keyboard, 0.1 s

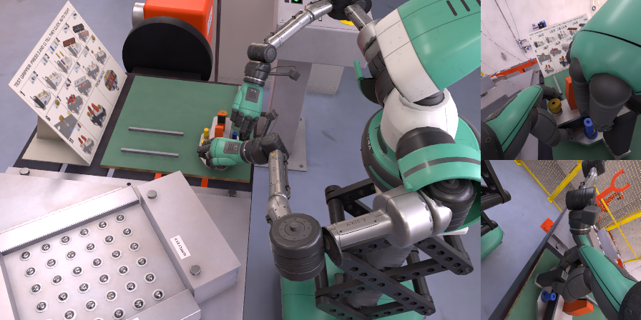R 76 856 913, -18 98 -3, -9 -4 -100, 11, tips 15 27 124, 16 59 127, 7 47 68, -9 41 56, -23 42 51. L 1 902 856, -22 89 39, 96 27 -8, 52, tips 17 -13 124, 24 -83 125, 6 -78 125, -10 -41 56, -23 -42 51. Base. Camera 951, 5 73 68, 100 -7 0

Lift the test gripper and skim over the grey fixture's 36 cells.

R> r6 x11 L> d1 r5 s1 x15
